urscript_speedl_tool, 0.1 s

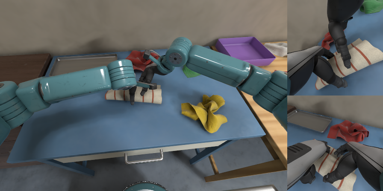R -7 443 362, -47 78 -40, -8 42 91, 79, tips 15 -1 125, 21 94 126, 4 94 125. L -50 457 343, 1 100 -6, 10 -6 -99, 81, tips 15 2 124, 21 -92 125, 4 -96 125. Base. Head -6 54. Camera 1261, 0 81 58, 100 0 0

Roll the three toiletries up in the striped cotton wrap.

speedl(in_tool([0.000, 0.000, 0.000, 0.00, 0.00, 0.00]), a=5) # right
rq_move(33) # right
set_thumb([0.000, 0.000, 0.000]) # right
set_index([0.000, 0.000, 0.000]) # right
set_middle([0.000, 0.001, -0.009]) # right
speedl(in_tool([-0.001, 0.006, -0.001, 0.11, 0.01, 0.00]), a=5) # left
rq_move(66) # left
set_thumb([0.000, 0.045, 0.002]) # left
set_index([0.000, 0.042, 0.000]) # left
set_middle([0.000, -0.028, 0.000]) # left
set_base([0.000, 0.000, 0.00])
set_head([0.00, 0.00])
